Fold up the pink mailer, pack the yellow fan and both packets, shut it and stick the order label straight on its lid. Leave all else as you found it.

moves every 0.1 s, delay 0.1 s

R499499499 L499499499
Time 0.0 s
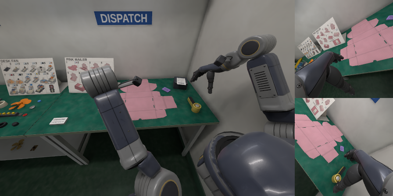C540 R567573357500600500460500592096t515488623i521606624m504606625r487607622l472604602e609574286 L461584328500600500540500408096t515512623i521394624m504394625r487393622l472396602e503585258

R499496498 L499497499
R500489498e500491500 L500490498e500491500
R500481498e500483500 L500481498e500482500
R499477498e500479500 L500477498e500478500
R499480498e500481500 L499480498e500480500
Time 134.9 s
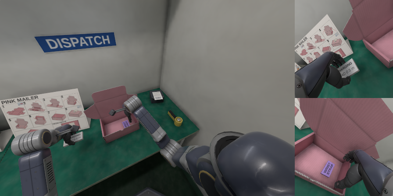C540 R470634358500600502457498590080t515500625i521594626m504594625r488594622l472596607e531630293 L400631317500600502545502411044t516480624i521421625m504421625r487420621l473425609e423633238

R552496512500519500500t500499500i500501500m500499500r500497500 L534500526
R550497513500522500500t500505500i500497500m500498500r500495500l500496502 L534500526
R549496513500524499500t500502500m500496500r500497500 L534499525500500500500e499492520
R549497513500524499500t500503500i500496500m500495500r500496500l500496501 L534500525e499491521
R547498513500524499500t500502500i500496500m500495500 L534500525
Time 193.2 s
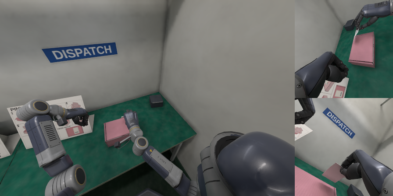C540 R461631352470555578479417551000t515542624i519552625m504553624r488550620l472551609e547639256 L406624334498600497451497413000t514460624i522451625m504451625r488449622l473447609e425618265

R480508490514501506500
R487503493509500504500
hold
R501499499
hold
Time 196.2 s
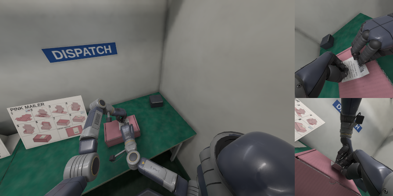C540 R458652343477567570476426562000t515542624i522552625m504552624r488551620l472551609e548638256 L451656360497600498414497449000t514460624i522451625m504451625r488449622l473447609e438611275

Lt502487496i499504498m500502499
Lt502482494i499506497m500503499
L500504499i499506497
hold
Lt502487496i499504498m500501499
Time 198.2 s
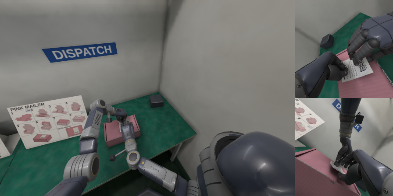C540 R459652343477567571476426563024t516525624i521565625m504565625r487565621l472567609e549638256 L451656360497600499414497449000t514457624i521450626m504451625r488449622l473447609e438611275

R507499481t498497500
R507499482t500501500i500502500m500502500r500502500l500502500 Lt501492498i499504499m500501500
R508498484t501503500 Lt502493498i499503499
R511494486e517497504
R525490494497500499500t500502500 Lt502491497i499505498m500501499
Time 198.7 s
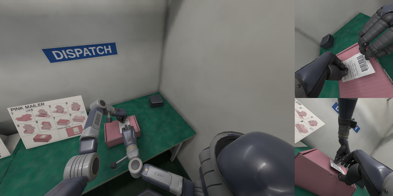C540 R463651334477567571476426562027t515525624i521567625m504567625r487568621l472569609e557637257 L451656361497600499414497449000t514457624i521450626m504451625r488449622l473447609e438611276

R539486503494500498500t500501500
R546484510492500498500
R546484512492499498500 Lt502490496m500502499
R546483512493499498500e532483490 Lt502489496
R546483511493500499500e532482492
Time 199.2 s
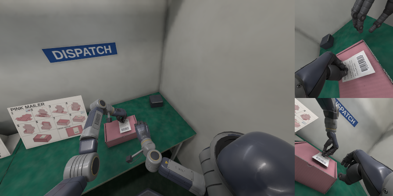C540 R487643338479577561473436572026t515526624i521567625m504567625r487568621l472570609e575630253 L451656360497600499414497449000t514457624i521450625m504450625r488449622l473447609e438611276

R546484511493500499500e531480495 Lt502488496i500506498
R542485511494500498500e529480498 L500504497
R525490506496500499500e517487500 L507505490
R508496502 L514505481499501500500t502491497i499504498
L515505473t504484493i498509496m501506498r499502500l499501500
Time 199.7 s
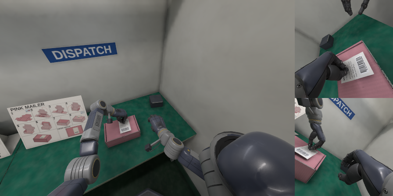C540 R504637342480582553472443577026t515526624i521567625m504567625r487568621l472570609e587622251 L454656357497600499414497449000t513457624i521451625m504450625r488449622l473447609e439614272

L513505470t503494498i499502499m500501500r499500500l499500500
L512505470t503492498i500503499m500501500
L512505474t503489497i500504498m500502499
L515504487t503491497i500503498m500501499
L518504500t503495499i500501500m500501500
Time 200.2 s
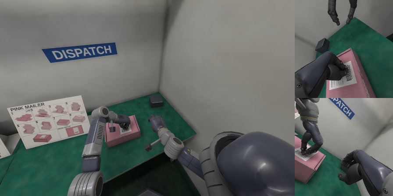C540 R504637342480582554472443577026t515526624i521567625m504567625r487568621l472570609e587622251 L461656346497600499414497449000t512458624i521452625m504450625r487449622l472447609e442624263

L511504512t503496499
L500504521t503494499
L493504525
L489504527t501494498
L487504526t500496498i499502499
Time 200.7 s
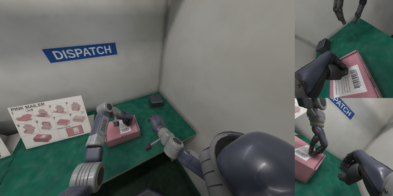C540 R504637342480582554472443577026t515526624i521567625m504567625r487568621l472570609e586622252 L461656357497600498414496450000t515457625i522449626m504451625r487449622l472447609e441615273

L486504522
L481504510t501494498i499504499
L475504498t501491497i499504498m500500499
L473504490t502489497i499505498
L475505486t502488496i499507497m500502499
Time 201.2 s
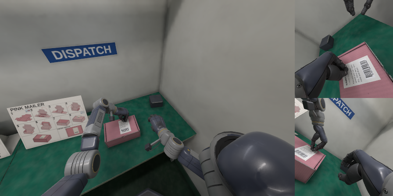C540 R504637342480582554472443577026t515526624i521567625m504567625r487568621l472570609e586622251 L452656361497600498414497450000t514456624i521449626m504450625r487449622l472447609e437609276

L487505480t503485494i499509496m501504498
L499506473t503488495
L507506470t503488495m501504498
L510505469t503485494i500510496
L510505469t504484493m500504498
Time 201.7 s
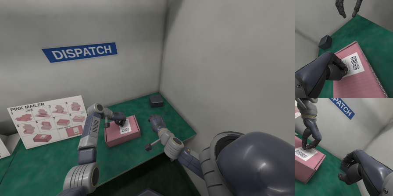C540 R504637342480582554472443577026t515526624i521567625m504567625r487568621l472570609e587622251 L451656350497600499414497449000t513456624i521450625m504450625r487449622l472447609e438620266

L509505471
L506505480t503484494
hold
hold
L500504497t503486495i498508497
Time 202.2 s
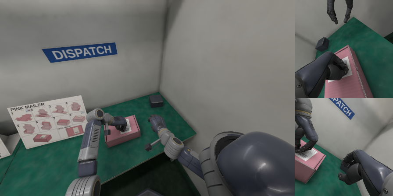C540 R504637342480582554472443577026t515526624i521567625m504567625r487568621l472570609e587622251 L454656342497600499414497449000t513455624i522450625m504450625r487449622l472447609e440625260

Lt503487495i498507497
Lt503488495
R499500498 Lt503489496m500503499
Lt503487495m500504499
Li499508497
Li499507497
Lt503488496m501503499
Lt503489496i499506498
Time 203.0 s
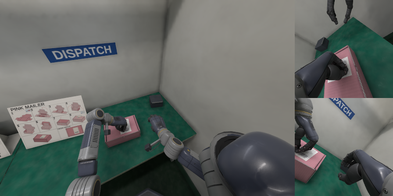C540 R504637342480582554472443577026t515526624i521567625m504567625r487568621l472570609e587622251 L454656342497600498414497450000t513456624i521450625m504450625r487449622l472447609e439625260

L498495497500500500500t503488496i499507498
L495478496500499500500e502497504
L486468492501496499500t503490496i500507497m500502498l500499500
L473472484503492497500t502497498i500502498m500499499r500497500l500497500
L462481477503490496500t502506500i500495500m500493500r500493500l500495500
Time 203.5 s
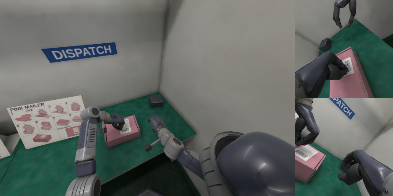C540 R504637342480582554472443577026t515526624i521567625m504567625r487568621l472570609e587622251 L448646338499600500417500444000t513456624i521450625m504449625r487449622l472446609e439626258

L458484475503489496500t502510500i500490500m500492500r501492500l500493500
L458484476503489496500t502507501i500491501l500494500
L459485477503489496500t501508500i500493499m500493500r500494500l500493500
L459485477504489496500t500505500i500493499r500495500l500495500
L459485477504489496500t500506500i500494499m500494500r500494500l500494500
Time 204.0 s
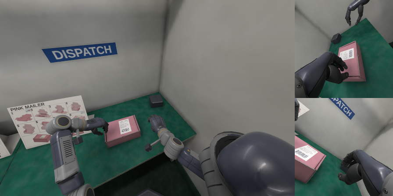C540 R504637342480582554472443577026t515526624i521567625m504567625r487568621l472570609e587622251 L426638327506599508431510428013t515467624i521441625m504439625r487438622l472436609e434630251

L460485476503489496500t500506500i500493500m500495500r500495500l500495500
L460485476503489496500t500505500i500495500m500495500r500495500l500495500
L469489482502492497500r500497500
L485495491501496499500
hold
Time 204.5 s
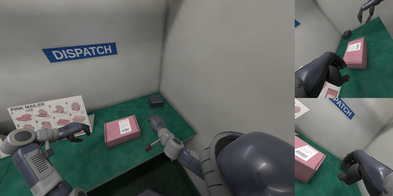C540 R504637342480582554472443577026t515526624i521567625m504567625r487568621l472570609e587622251 L409632317510598515444518419025t515473624i521433625m504432625r488432622l472430609e430630249

hold
hold
hold
hold
hold
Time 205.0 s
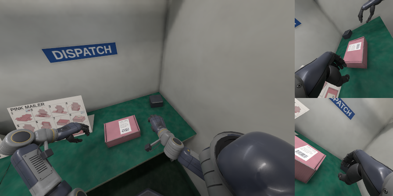C540 R504637342480582554472443577026t515526624i521567625m504567625r487568621l472570609e587622251 L409632317510598514444518419026t515473624i521433625m504432625r488432622l472430609e430630249

hold
hold
hold
hold
hold
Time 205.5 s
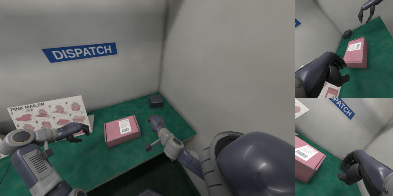C540 R504637342480582554472443577026t515526624i521567625m504567625r487568621l472570609e587622251 L409632317510598514444518419026t515473624i521433625m504432625r488432622l472430609e430630249

done
